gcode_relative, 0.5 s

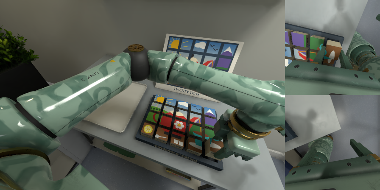R 350 -291 79, 0 0 -100, 0 -100 0, 110. L 426 -101 87, -1 0 -100, -99 -17 1, 44. Base. Head 30 45. Camera 192 40 450, 61 35 -71, 50 -87 0

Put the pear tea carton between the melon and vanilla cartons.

T2 G91 G1 X-0.4 Y-0.1 Z-27.3 A0.0 B0.0 C0.0 S39.6
